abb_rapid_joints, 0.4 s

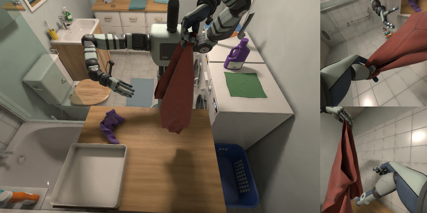R joints 129 77 52 108 -4 -32 -37, 499 -197 1286, 1 89 -46, 81 26 52, 81, tips 13 -11 103, 17 86 105, 3 89 105, -11 90 102. L joints 159 23 72 76 49 -26 -113, 527 49 1545, 86 11 -50, -12 99 0, 0, tips 20 -59 93, 16 -70 108, 5 -28 99, -10 -56 103. Torso joints 839. Base. Camera 983 -41 1821, -58 -2 -81, -4 100 0
T_ROB_R: MoveAbsJ [128.7,77.0,52.0,108.0,-4.1,-32.0,-36.6], vmax, fine, tool0;
T_ROB_R: g_MoveTo 80.6;
T_ROB_R: Set_thumb [12.5,-10.9,103.1];
T_ROB_R: Set_index [17.3,85.7,105.3];
T_ROB_R: Set_middle [3.0,89.4,105.3];
T_ROB_R: Set_ring [-11.0,89.9,101.7];
T_ROB_L: MoveAbsJ [158.8,22.6,71.7,76.0,48.5,-26.2,-113.4], vmax, fine, tool0;
T_ROB_L: g_MoveTo 0.0;
T_ROB_L: Set_thumb [20.1,-58.8,93.5];
T_ROB_L: Set_index [15.7,-69.5,107.7];
T_ROB_L: Set_middle [4.6,-28.4,99.3];
T_ROB_L: Set_ring [-10.4,-55.8,102.6];
Set_torso [839.2];
Set_base [0.0,0.0,0.0];

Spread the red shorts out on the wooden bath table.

T_ROB_R: MoveAbsJ [127.6,76.4,52.4,107.1,-6.2,-32.5,-33.9], vmax, fine, tool0;
T_ROB_R: Set_thumb [12.6,-11.0,103.4];
T_ROB_R: Set_index [17.4,88.4,104.6];
T_ROB_R: Set_middle [3.1,89.6,105.3];
T_ROB_R: Set_ring [-10.9,89.2,102.1];
T_ROB_L: MoveAbsJ [158.6,23.6,72.1,76.7,47.9,-26.7,-113.7], vmax, fine, tool0;
T_ROB_L: Set_thumb [18.2,-71.6,81.9];
T_ROB_L: Set_index [16.4,-55.4,107.0];
T_ROB_L: Set_middle [4.8,-26.4,97.8];
Set_base [-0.1,0.0,0.0];
